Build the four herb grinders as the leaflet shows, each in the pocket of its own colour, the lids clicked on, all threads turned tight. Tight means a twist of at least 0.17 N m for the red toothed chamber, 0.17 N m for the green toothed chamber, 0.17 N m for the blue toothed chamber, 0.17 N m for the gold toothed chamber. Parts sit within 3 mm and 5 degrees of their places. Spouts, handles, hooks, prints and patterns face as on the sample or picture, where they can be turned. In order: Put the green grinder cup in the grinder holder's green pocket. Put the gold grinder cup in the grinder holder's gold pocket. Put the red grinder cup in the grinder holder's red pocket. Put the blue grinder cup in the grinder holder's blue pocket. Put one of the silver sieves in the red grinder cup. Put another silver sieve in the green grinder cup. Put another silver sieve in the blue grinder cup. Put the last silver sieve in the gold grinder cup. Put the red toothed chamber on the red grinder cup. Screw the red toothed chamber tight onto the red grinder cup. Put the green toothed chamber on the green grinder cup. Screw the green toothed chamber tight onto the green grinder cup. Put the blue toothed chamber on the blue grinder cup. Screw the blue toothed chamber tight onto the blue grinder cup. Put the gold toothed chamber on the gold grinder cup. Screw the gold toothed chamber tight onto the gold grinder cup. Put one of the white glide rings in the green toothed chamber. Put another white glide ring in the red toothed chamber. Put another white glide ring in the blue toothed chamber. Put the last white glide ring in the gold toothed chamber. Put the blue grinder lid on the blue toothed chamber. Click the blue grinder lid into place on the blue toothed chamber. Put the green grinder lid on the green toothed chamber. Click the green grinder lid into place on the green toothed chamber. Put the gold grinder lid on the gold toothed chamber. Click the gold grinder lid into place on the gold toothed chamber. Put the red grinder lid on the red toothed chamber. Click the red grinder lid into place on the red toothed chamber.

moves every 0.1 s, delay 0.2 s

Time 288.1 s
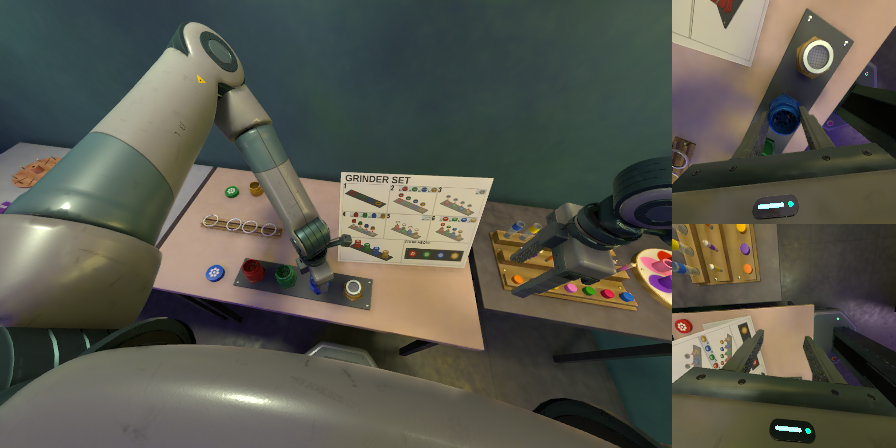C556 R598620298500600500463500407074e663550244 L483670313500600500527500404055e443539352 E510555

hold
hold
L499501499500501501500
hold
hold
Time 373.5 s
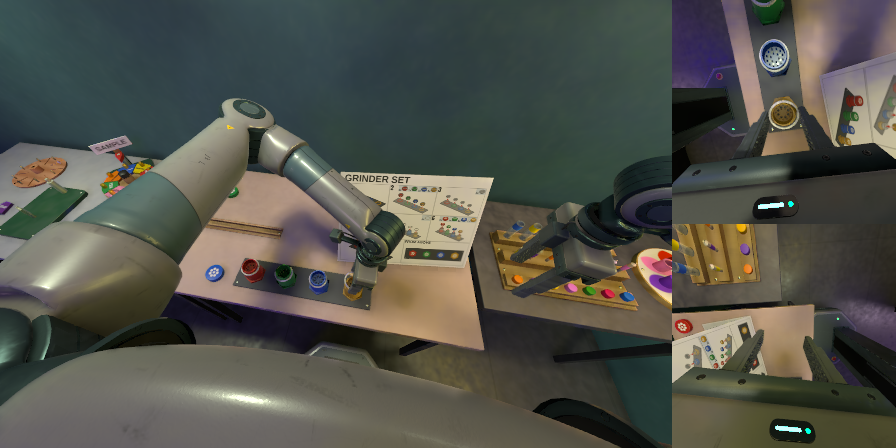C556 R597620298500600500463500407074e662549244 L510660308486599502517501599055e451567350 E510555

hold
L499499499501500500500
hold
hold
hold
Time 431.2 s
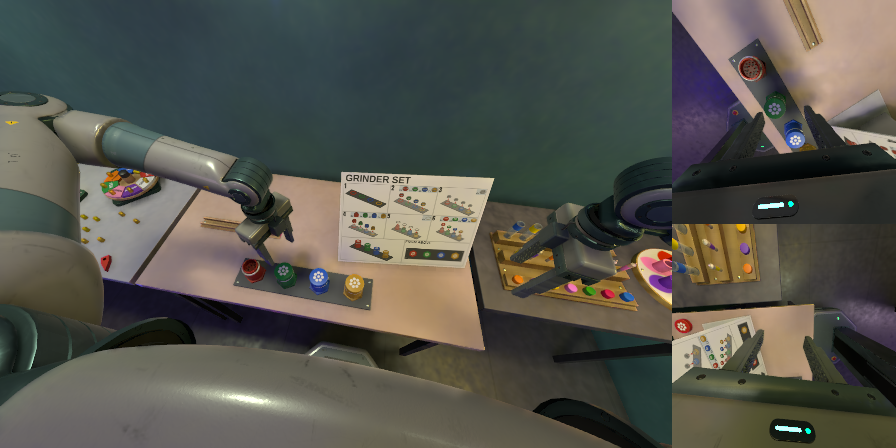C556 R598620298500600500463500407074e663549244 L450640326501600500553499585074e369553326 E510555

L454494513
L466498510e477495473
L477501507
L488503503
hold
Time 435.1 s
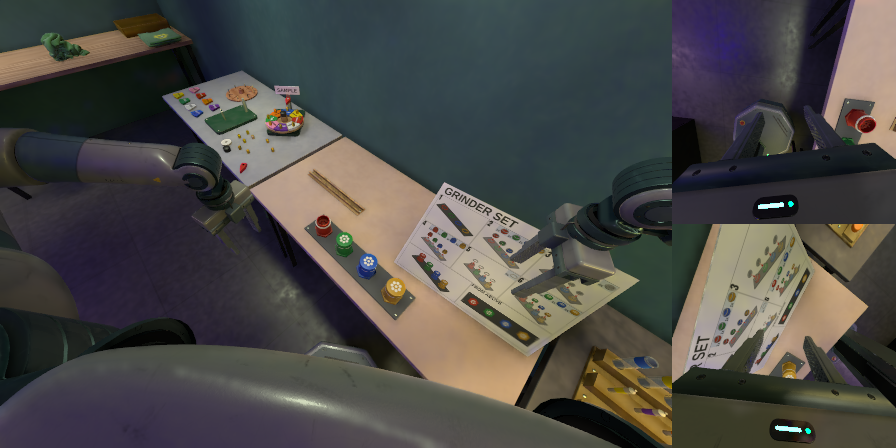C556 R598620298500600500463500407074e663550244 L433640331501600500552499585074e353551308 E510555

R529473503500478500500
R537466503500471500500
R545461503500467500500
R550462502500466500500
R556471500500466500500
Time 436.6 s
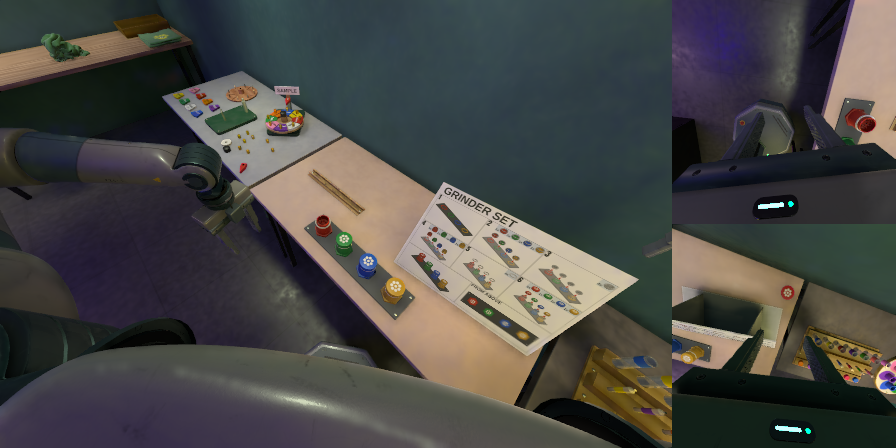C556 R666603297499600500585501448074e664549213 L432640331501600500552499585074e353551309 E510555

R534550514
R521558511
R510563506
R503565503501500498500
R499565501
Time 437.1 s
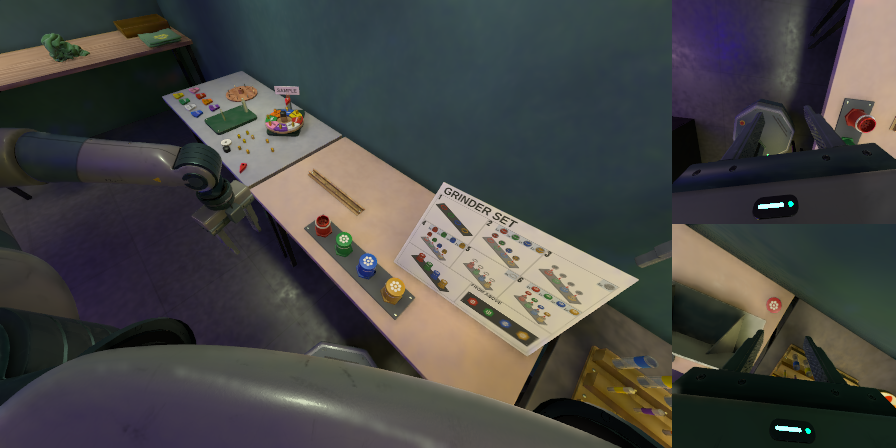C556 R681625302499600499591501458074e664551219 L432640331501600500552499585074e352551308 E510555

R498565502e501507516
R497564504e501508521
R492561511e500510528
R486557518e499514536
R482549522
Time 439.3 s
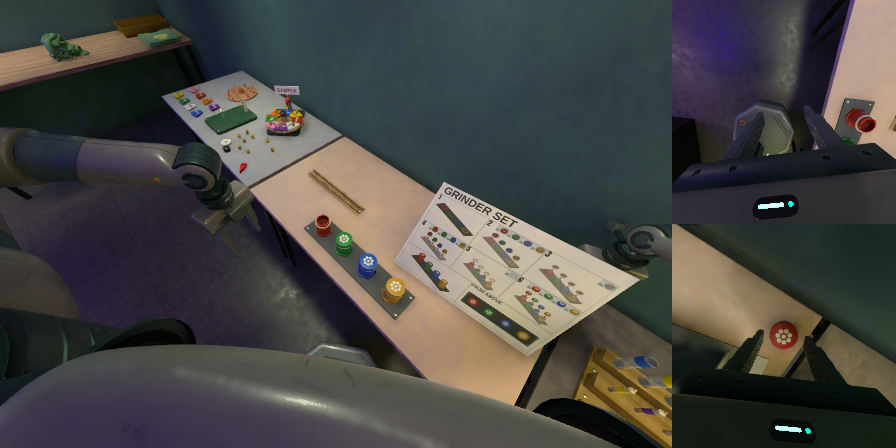C556 R673673314500600500591500458074e663561241 L432640331501600500552499585074e353551308 E510555

R499516499
R500513499
R499508499
hold
hold
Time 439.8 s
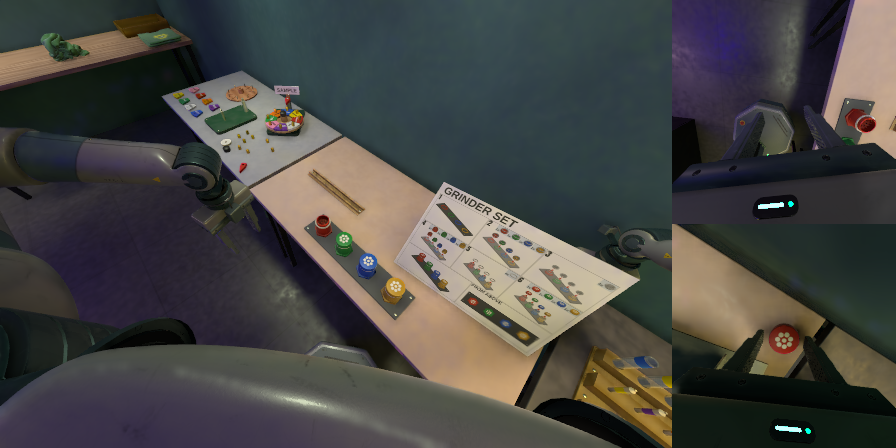C556 R673679314500600500591500458074e662564244 L432640331501600500552499585074e352551308 E510555

hold
R500498499500500500460
R500498499500500500460
R500498500500500500460
R499499500500500500490
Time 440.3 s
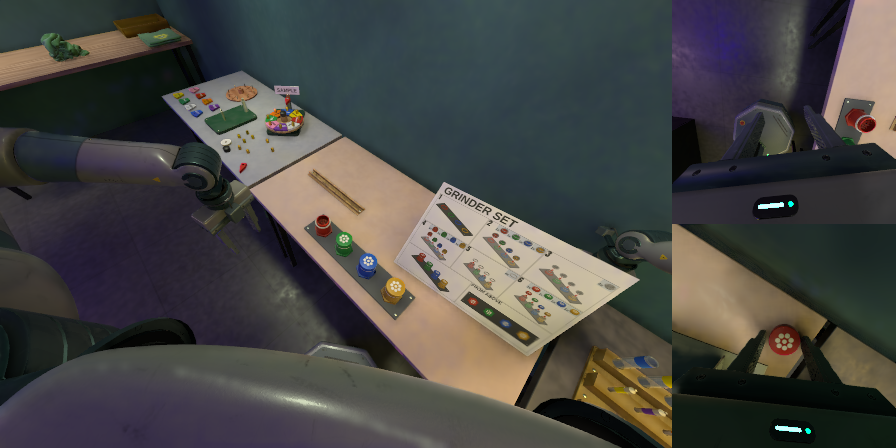C556 R673679314500600500591500458054e662564244 L432640331501600500552499585074e353551308 E510555

R499499500500500500490
R499499499500500500490
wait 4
R502488496
R505477492
R510462485
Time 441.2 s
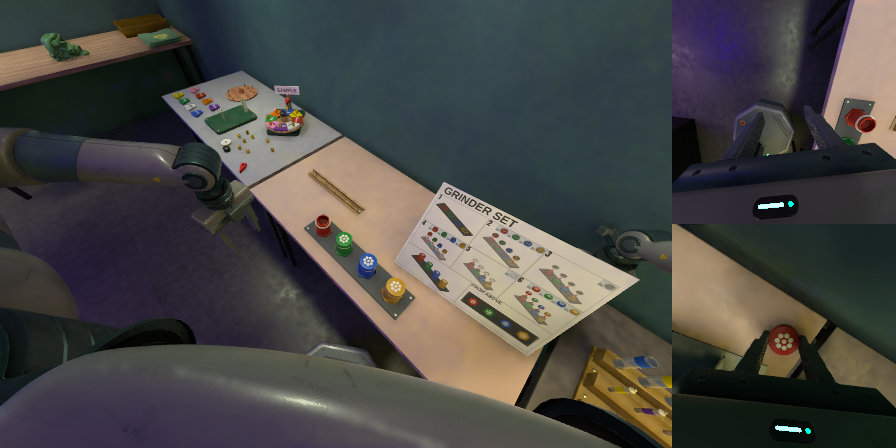C556 R673679313500600500591500458054e662564243 L432640331501600500552499585074e353551308 E510555

R514454479
R515446476
R514442478
R509437484
R504435491
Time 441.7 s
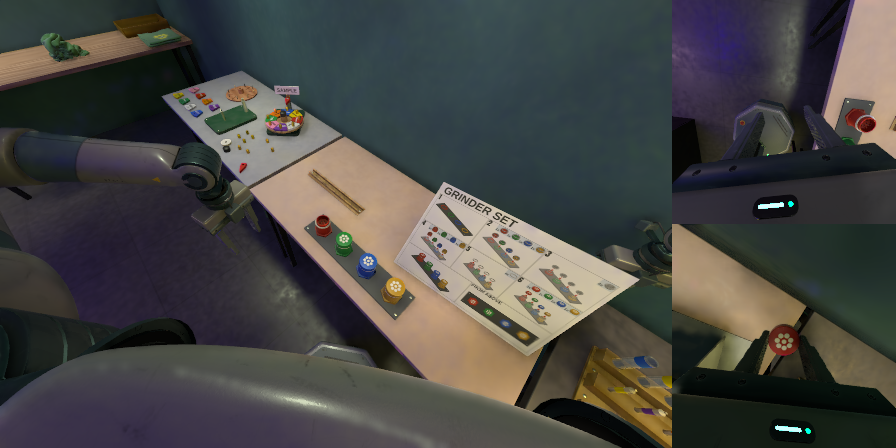C556 R679659306500600500591500458054e664556229 L432639331501600500552499585074e352551308 E510555

R500433495
R499433497
R497433498
R494434497
R483438496
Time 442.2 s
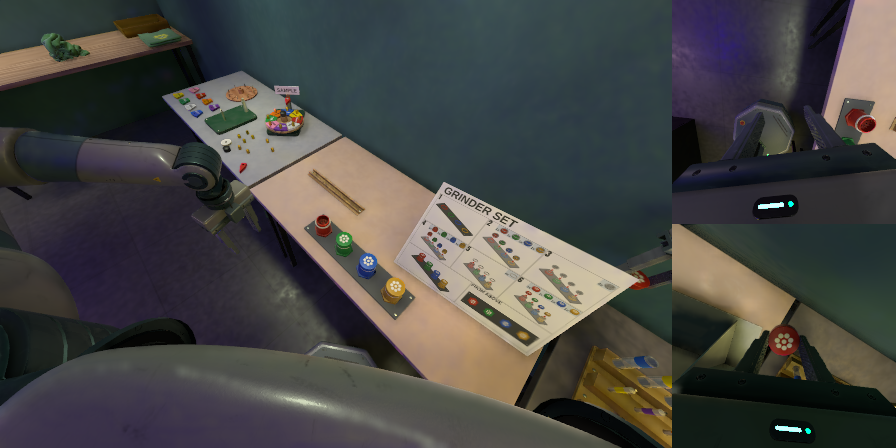C556 R680629303500600500591500458054e665552219 L432640331501600500552499585074e353551309 E510555

R470444494
R457452494
R449460494
R442471498
R437482503
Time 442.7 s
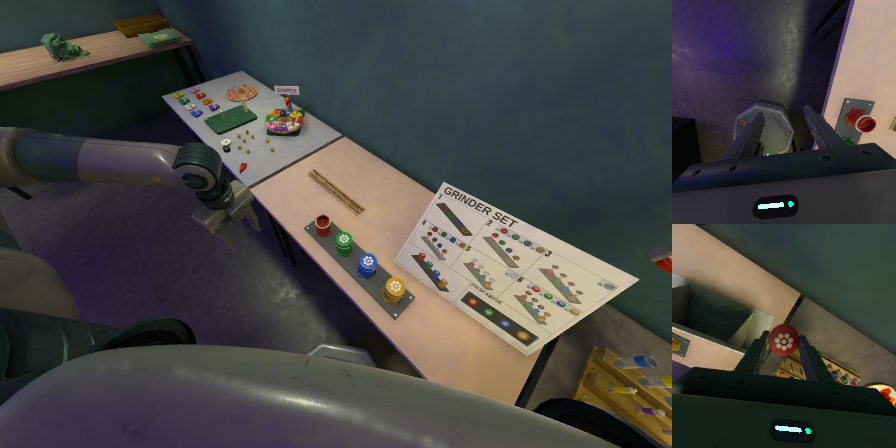C556 R667605301501600500591500458054e664549216 L432640331501600500552499585074e353551309 E510555

R434492508
R433498510e501494525 Le501500502
R432500511e500493530
R432501511e499492535
R433505513e499494541
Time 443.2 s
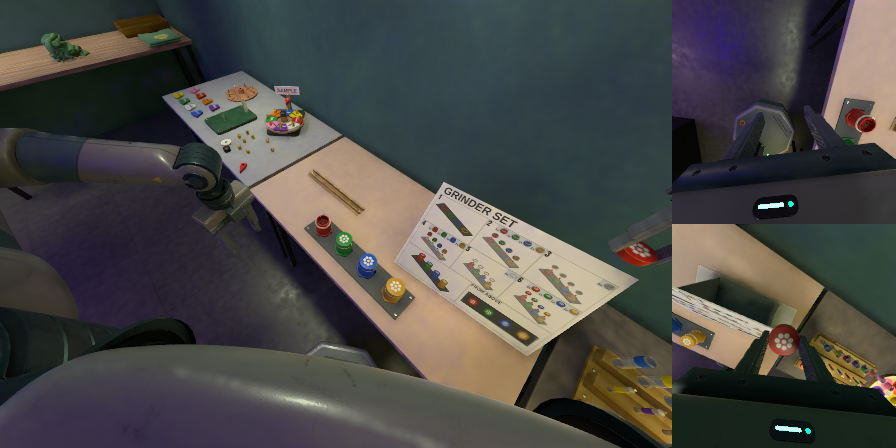C556 R639601304501600500591499458054e665548224 L433640331501600500552499585074e353552309 E510555

R435508516e497494547
R437514520e494494554
R439518522
R440521524500499501500
R441521524
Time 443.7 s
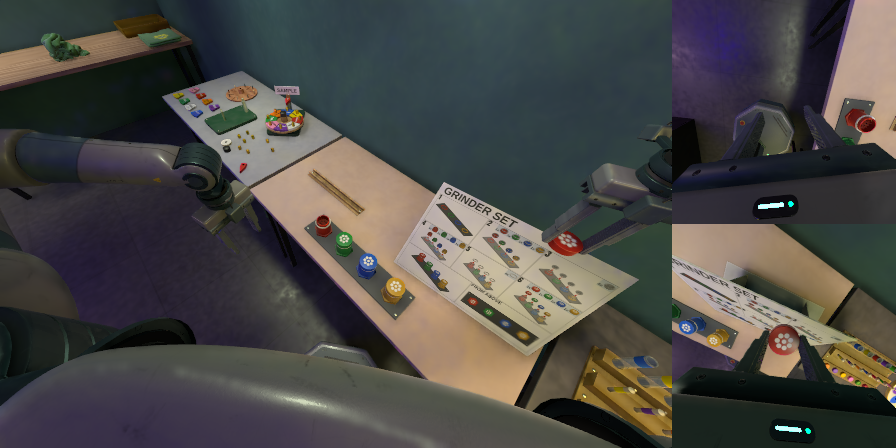C556 R611605312501600500591499458054e663545245 L433640331501600500552499585074e353552308 E510555

R441521524501498500500
R442521524501498500500
R442521524e471505564
R443521525500498501500
R443521524
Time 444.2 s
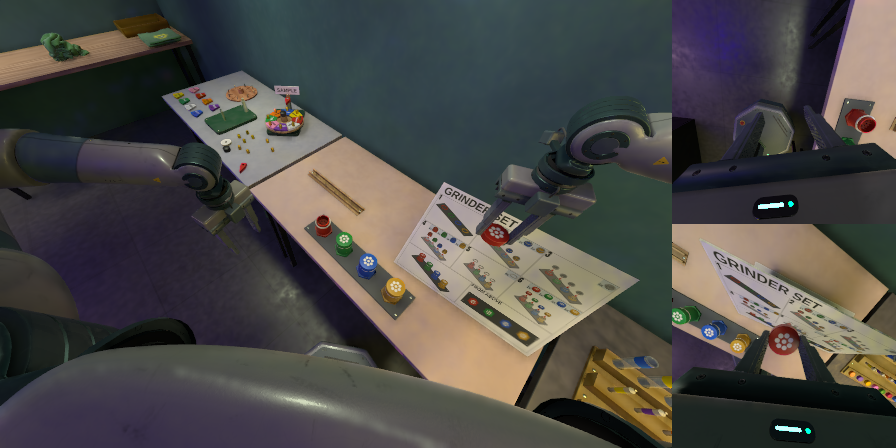C556 R584615323501600500592499460054e653547274 L433640331501600500552499585074e353551308 E510555

R443521524501498501500
R443521524
R443521524501498501500e457512550
R443520524
R443520524501498500500
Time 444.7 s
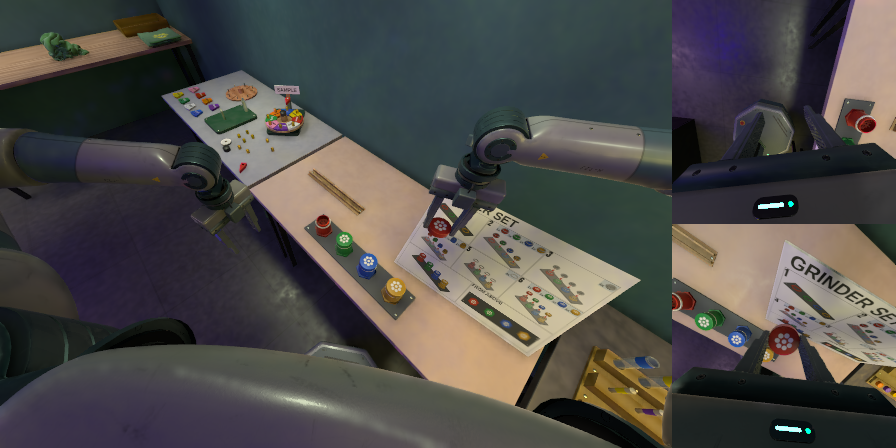C556 R559625334501600500593499462054e636551299 L433640331501600500552499585074e353551308 E510555

R443521524501498500500
R443521524
R444520524501498501500
R444520524
R444520525501498501500
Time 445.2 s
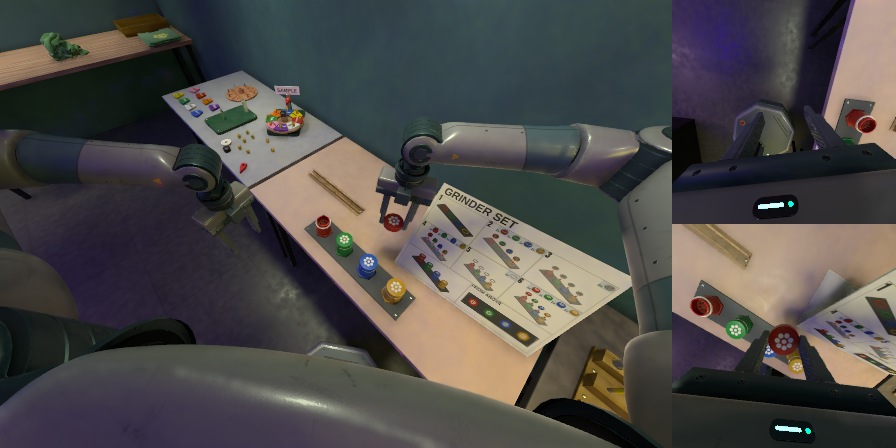C556 R533635344501600499594499465054e612559317 L433640331501600500552499585074e353552308 E510555

R444521524
R444521524501498500500
R444521524501498500500
R445522524
R447523524501498501500
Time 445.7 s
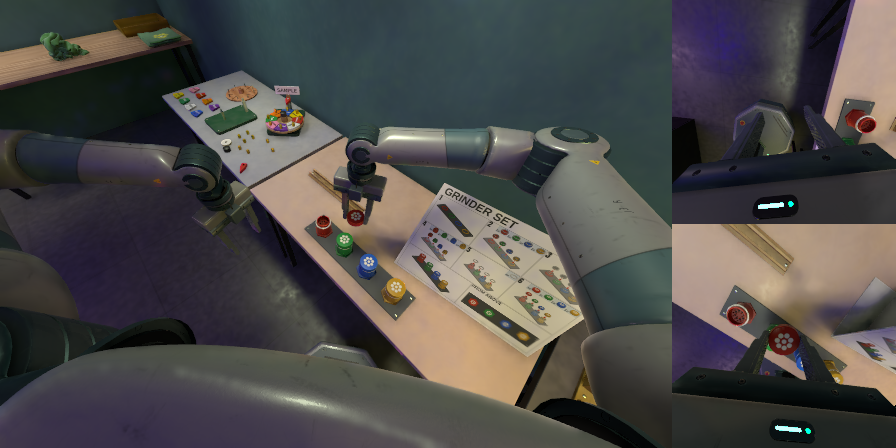C556 R507645356501600499595499467054e586566327 L433640331501600500552499585074e353552308 E510555

R454526521
R463528517
R475525512
R485519508
R494510504
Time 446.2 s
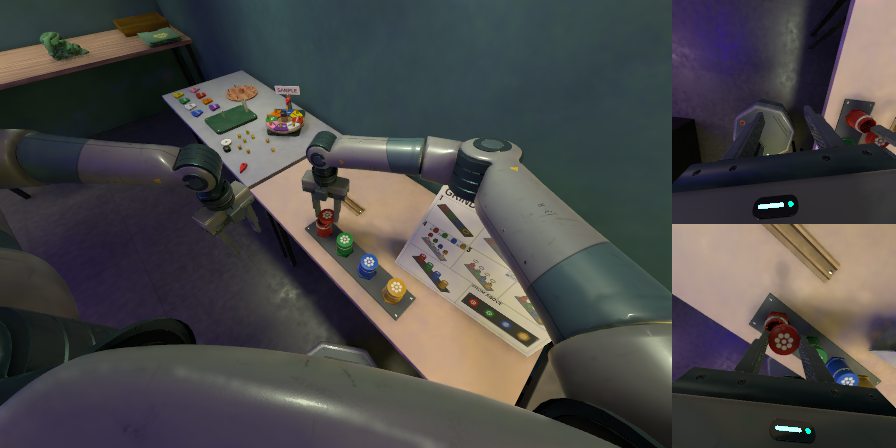C556 R487657364500600499595499469054e563574329 L433640331501600500552499585074e354552308 E510555

hold
R501500499
hold
hold
hold
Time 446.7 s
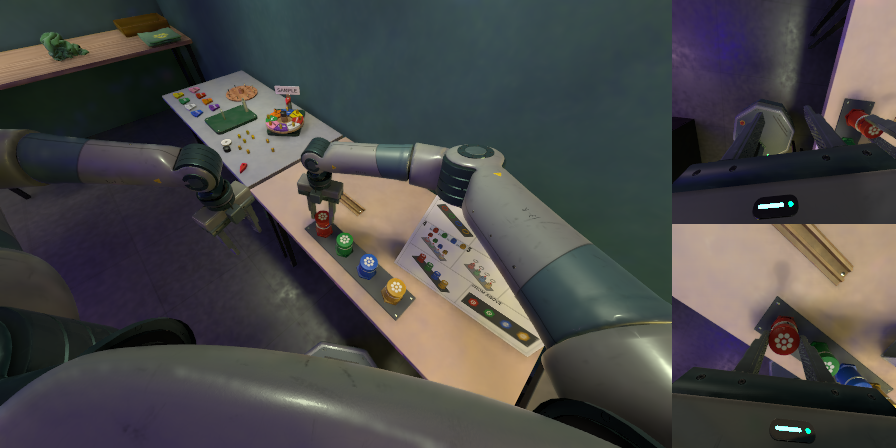C556 R485660365500600500595500469054e561575329 L433640331501600500552499585074e354552308 E510555

hold
hold
hold
R502499498
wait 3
R502502498
R502505498500499500500
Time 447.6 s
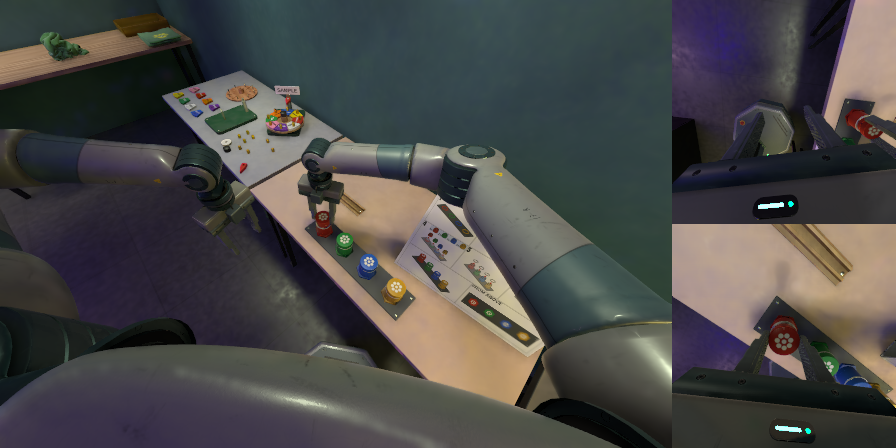C556 R485660365500600500595500469054e561576329 L433640331501600500552499585074e354552308 E510555

R502509498
R501509499
R501508498
R501506498
hold
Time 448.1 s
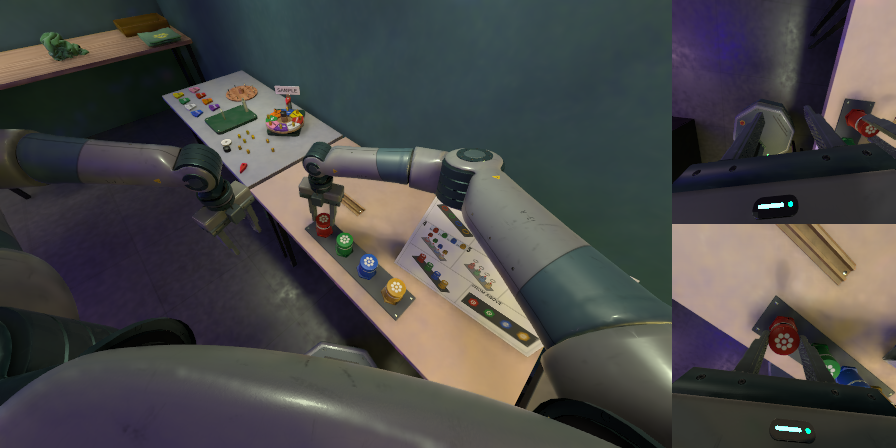C556 R486664365500600500595500470054e561578329 L433640331501600500552499585074e354552308 E510555

hold
R501502498500500500510
hold
R501501499
hold
R500494499
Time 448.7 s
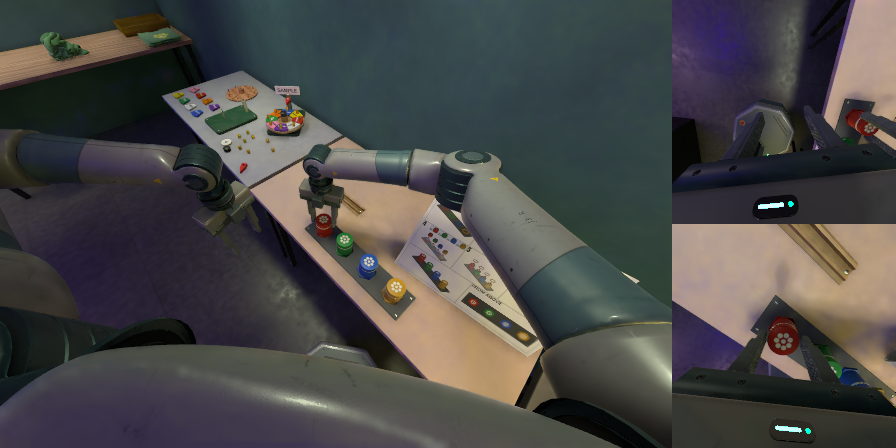C556 R486665365500600500595500470064e561578329 L433640331501600500552499585074e354552308 E510555

R501488498
R501485498
R501485499
R501489499
R501493499
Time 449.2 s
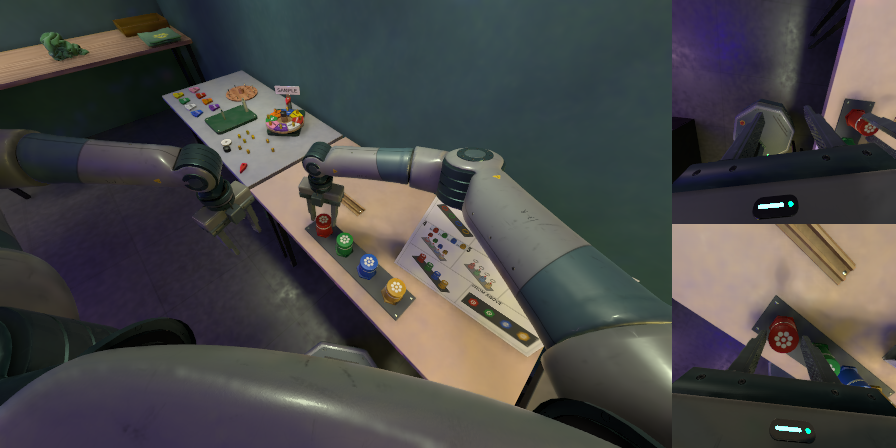C556 R486661365500600500595500470064e561576329 L433640331501600500552499585074e354552308 E510555

R501496499
hold
R501499499500500500460
hold
hold
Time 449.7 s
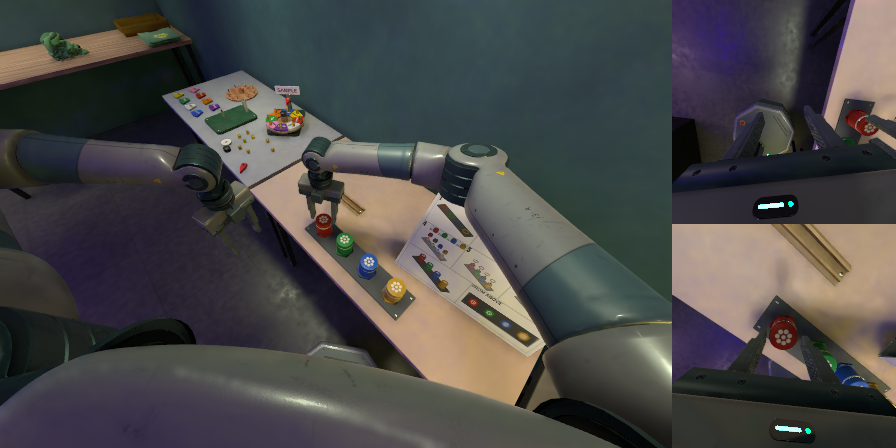C556 R486659365500600500595500470064e562575329 L433640331501600500552499585074e354552308 E510555

hold
hold
R500503499
R500507499
R501511499
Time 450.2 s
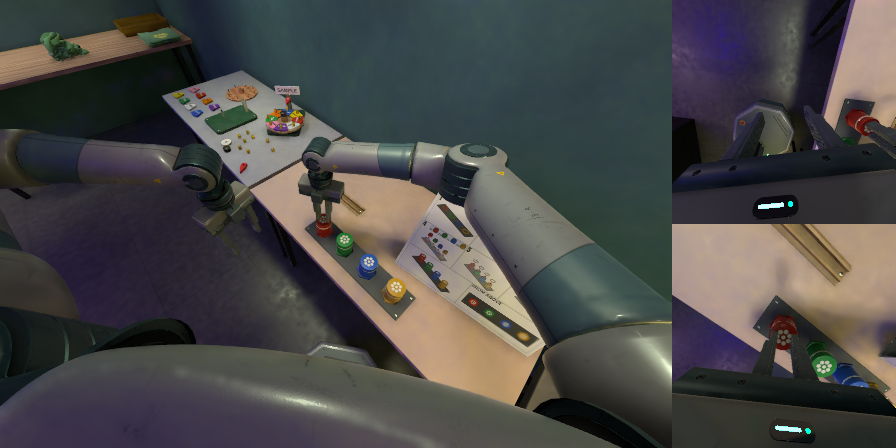C556 R486660365500600500595500470024e561575329 L433640331501600500552499585074e354552308 E510555

R501512499
R501516499
R501519499
R501520499
R502519499
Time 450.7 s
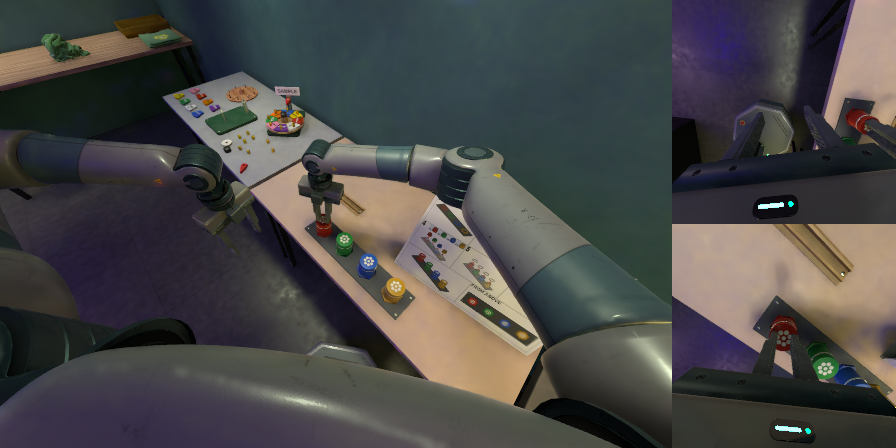C555 R485661367500600500595500470024e560576331 L433640331501600501552499585074e353552309 E510555

R502514498
R502508498
R502501498
R501496498
R501494498
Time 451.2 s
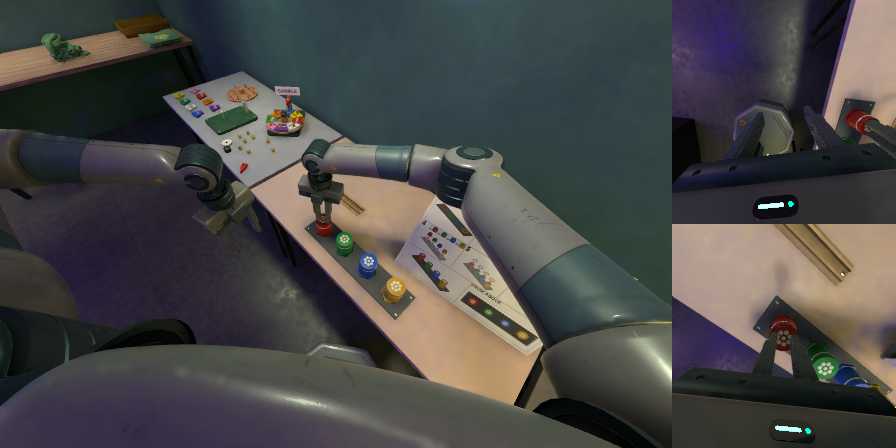C556 R486661366500600500595500470024e561576330 L433640331501600500552499585074e354552308 E510555

R501494498501500500540
hold
hold
hold
R501500499
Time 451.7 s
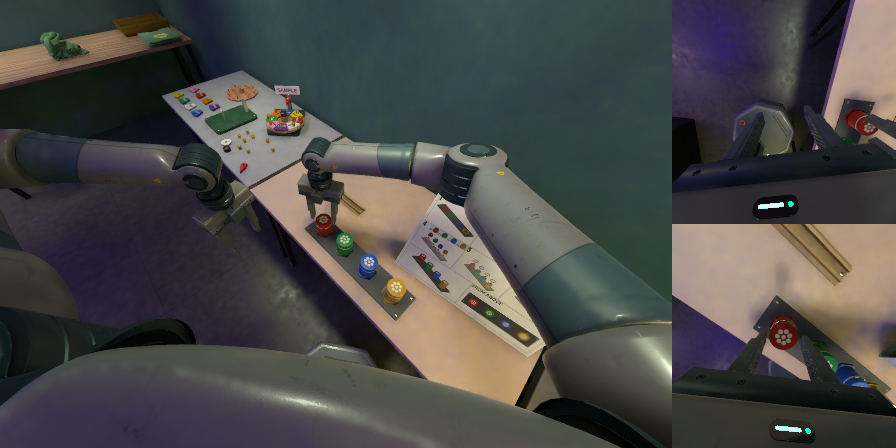C556 R486660365500600500595500470064e561575330 L433640331501600501552499585074e354552308 E510555

R501507499
R501513499
R501513499
R501509499
hold
hold
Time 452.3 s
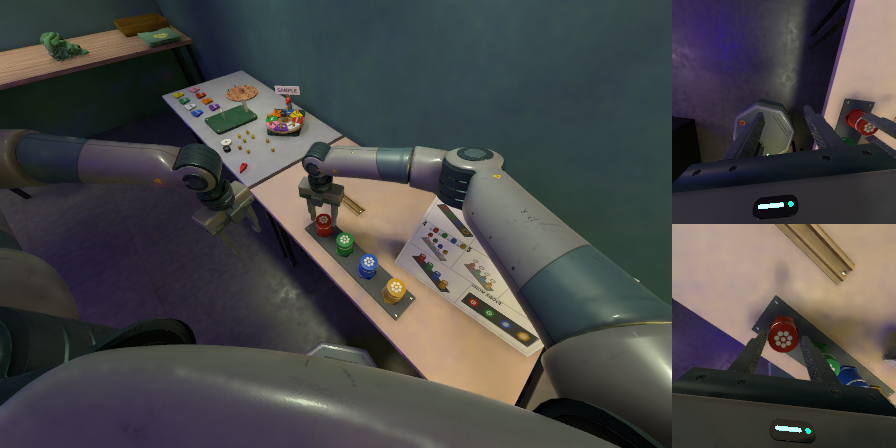C556 R486664365500600500595500470064e561577329 L433640331501600500552499585074e354552308 E510555

hold
R500499499500500500460
R500499499500500500460
R501499499500500500460
R501499499500500500490
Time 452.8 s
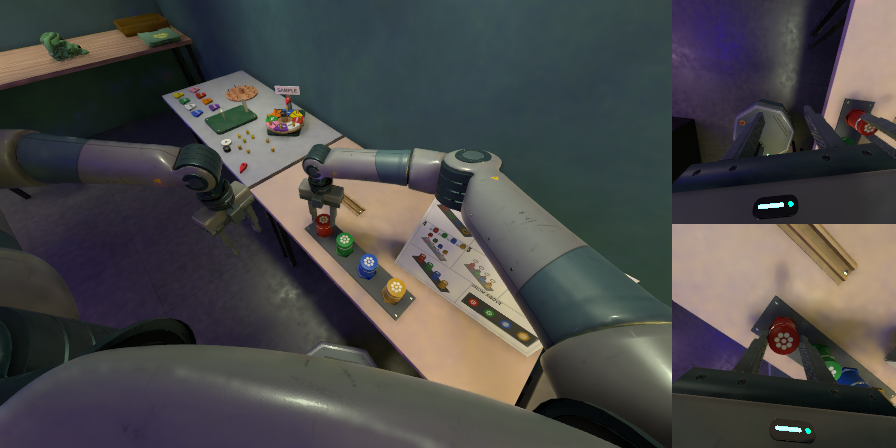C556 R486664365500600500595500470054e560578329 L433640331501600500552499585074e354552308 E510555

R501499499500500500490
R501499499500500500490
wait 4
R501498499
R501497499
R501496499
R501495498
hold
hold
hold
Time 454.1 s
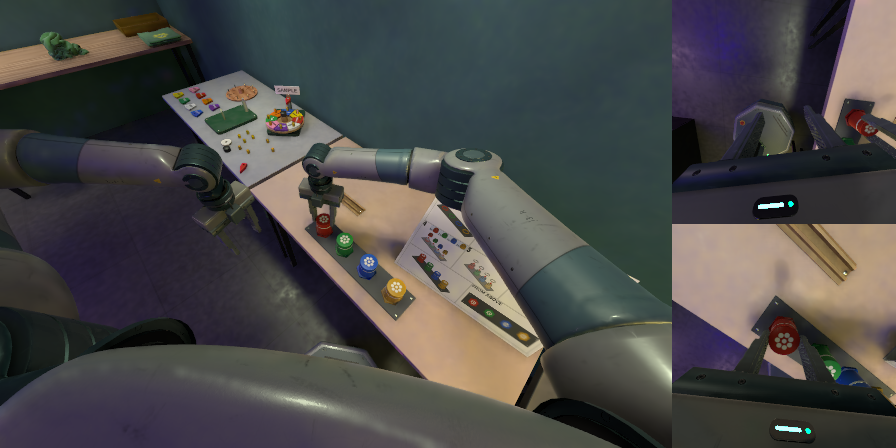C556 R486664365500600500595500470054e561577329 L433640331501600500552499585074e354552308 E510555

R501498499
hold
hold
R501501499
R501503499500500500520
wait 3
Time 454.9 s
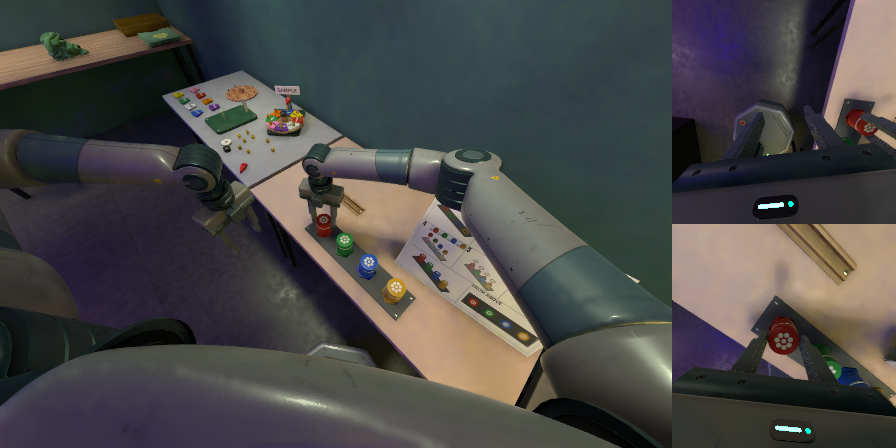C556 R486664365500600500595500470074e561578329 L433640331501600500552499585074e354552308 E510555

R500498498
R501488498
R501475497
R506458494
R510447489
R514444486
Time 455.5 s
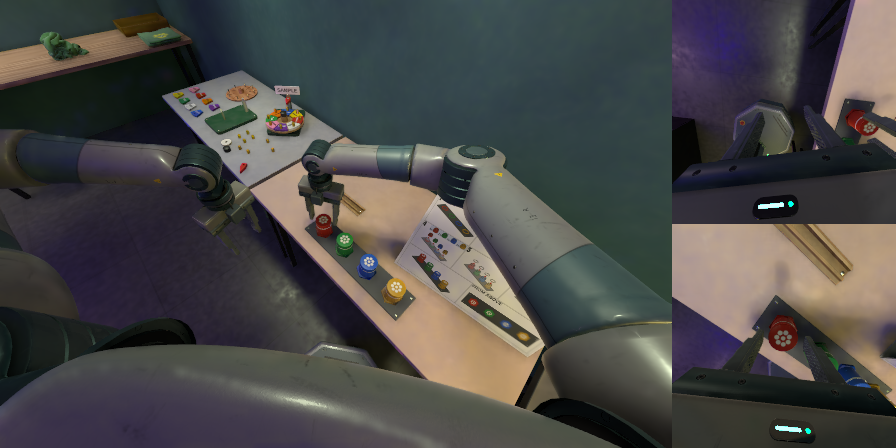C556 R486657364500600500595500470074e562573330 L433640331501600500552499585074e354552308 E510555

R514448484
R512460487
R508472490
R505485494
hold
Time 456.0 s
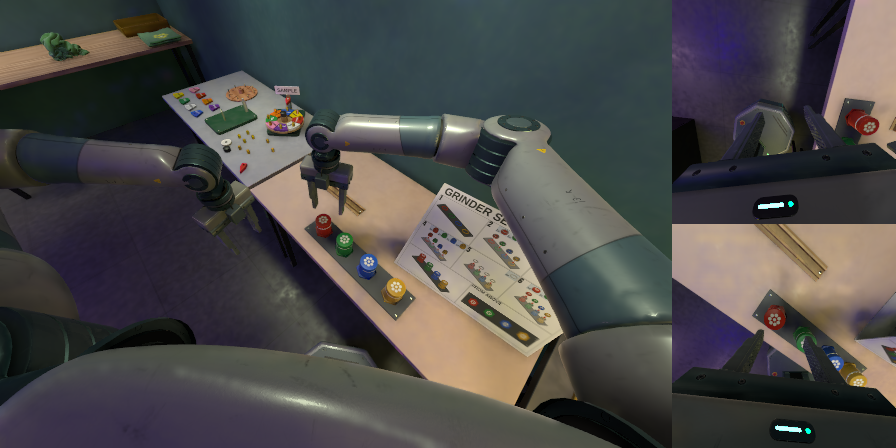C556 R491637359500600500595500470074e571561331 L433640331501600500552499585074e353552308 E510555

hold
hold
hold
hold
hold
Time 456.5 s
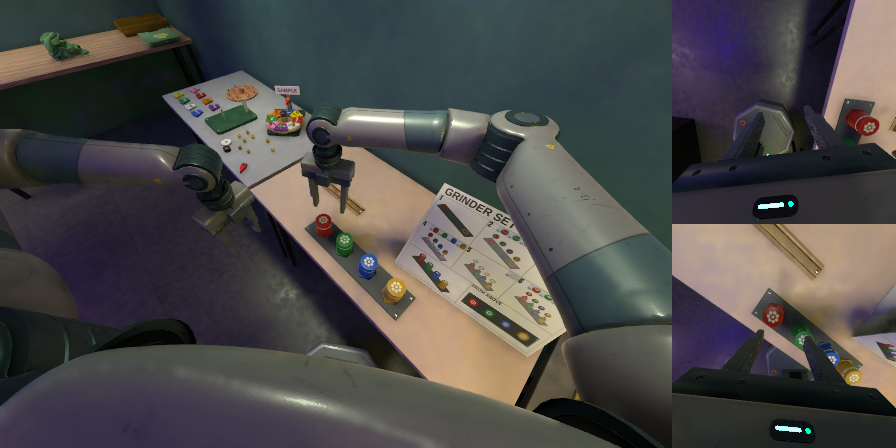C556 R492635359500600500595500470074e572560331 L433640331501600500552499585074e353552308 E510555

hold
hold
hold
hold
hold
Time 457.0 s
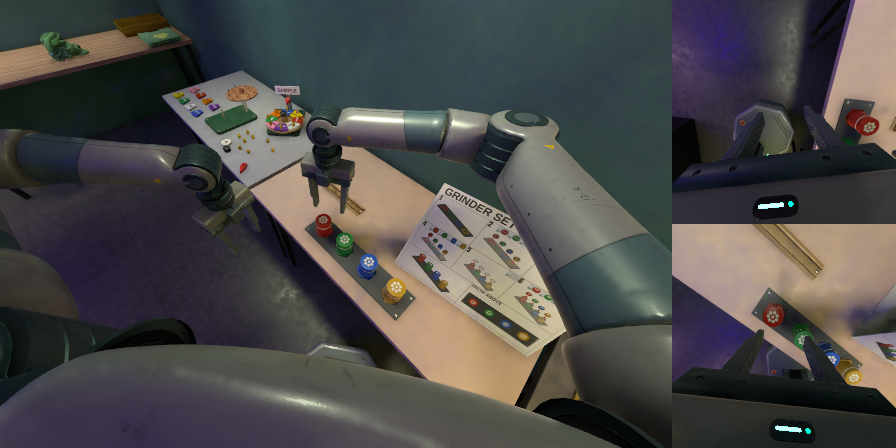C556 R492636359500600500595500470074e572560331 L433640331501600500552499585074e353552308 E510555

done
